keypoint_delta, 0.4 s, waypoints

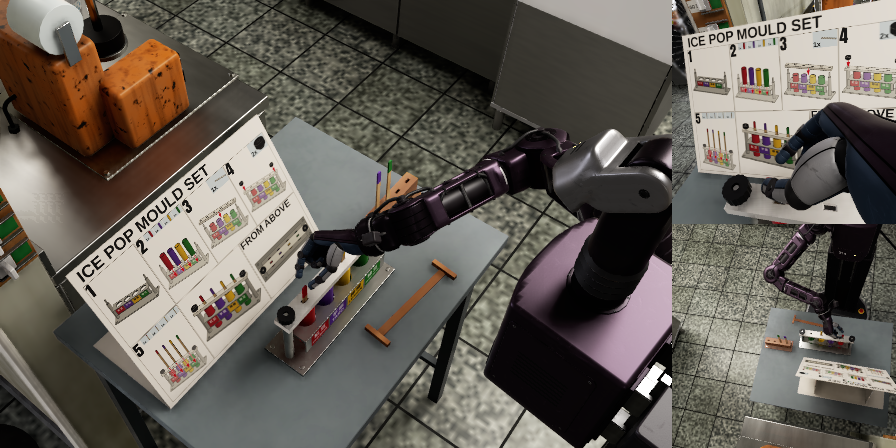R -42 1029 665, -52 64 -56, -71 4 70, 8, tips 13 25 105, 13 54 105, 6 37 62, -8 34 55, -18 33 50. Base. Camera 1220, 0 80 60, 100 -1 0

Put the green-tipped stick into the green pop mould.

R578457627501493492494492497t500499500i499500500m500500499l500500500 B500500500
